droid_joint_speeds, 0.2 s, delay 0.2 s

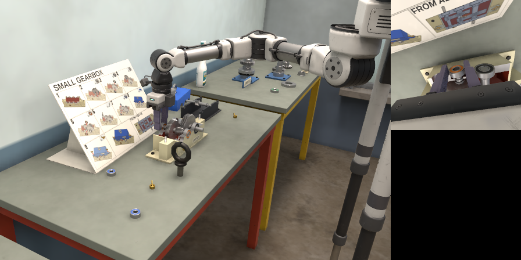R joints 47 89 -96 90 89 -83 -127, 797 -23 74, 1 0 -100, -18 -98 0, 33. Torso joints 597. Base. Camera 360 1086 569, 25 -88 -40, -96 -29 5

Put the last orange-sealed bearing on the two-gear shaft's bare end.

[0.04, 0.00, 0.00, 0.07, -0.01, 0.00, 0.04, 0.79, 0.000, 0.000, 0.000, 0.00]
